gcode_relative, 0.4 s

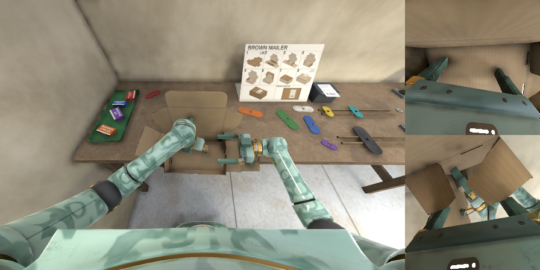R 419 -74 88, 4 99 -11, -99 5 9, 110. L 464 42 17, 30 -10 -95, -31 -95 0, 109. Base. Head 0 54. Camera 142 0 568, 58 0 -81, 0 -100 0

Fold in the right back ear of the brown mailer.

T1 G91 G1 X2.5 Y0.7 Z-1.3 A-0.1 B0.1 C-0.3 S92.4
T2 G91 G1 X0.0 Y0.0 Z0.0 A0.0 B0.0 C0.0 S110.0
